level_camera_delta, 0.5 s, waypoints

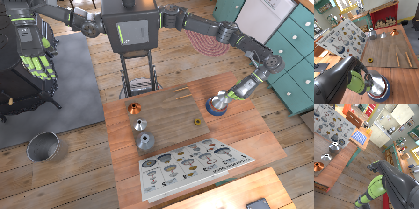R -388 444 388, 0 100 0, 19 0 -98, 96, tips 15 -12 123, 21 106 124, 4 106 125, -13 107 122, -28 104 102. L 377 661 392, -20 96 18, 66 0 75, 17, tips 16 -24 124, 15 -67 125, 7 -44 66, -10 -42 59, -22 -41 54. Base. Camera 827, 1 90 44, 100 -1 0

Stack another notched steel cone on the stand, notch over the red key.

R500500500 L500546500500500500485t501495499i501505499m500500500l500500500 B500500500
